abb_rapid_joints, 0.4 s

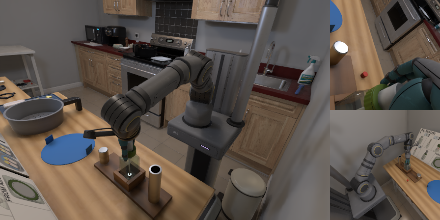R joints -19 48 -21 59 -7 105 141, 502 -11 138, 0 0 -100, -78 -63 0, 51, tips 13 8 105, 18 70 106, 3 71 106. Torso joints 579. Base. Camera 770 317 500, -72 -53 -46, -62 78 7
MoveAbsJ [-18.6,47.7,-21.2,59.3,-7.2,104.7,140.8], vmax, fine, tool0;
g_MoveTo 50.5;
Set_thumb [13.1,7.5,104.6];
Set_index [17.5,70.5,105.6];
Set_middle [3.2,70.8,105.5];
Set_torso [578.7];
Set_base [0.0,0.0,0.0];

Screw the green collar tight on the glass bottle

MoveAbsJ [-26.8,29.5,-18.8,88.0,-27.9,75.1,113.1], vmax, fine, tool0;
g_MoveTo 50.7;
Set_thumb [13.2,6.9,104.5];
Set_index [17.4,70.4,105.6];
Set_middle [3.3,71.6,105.5];
Set_base [0.2,0.3,0.0];
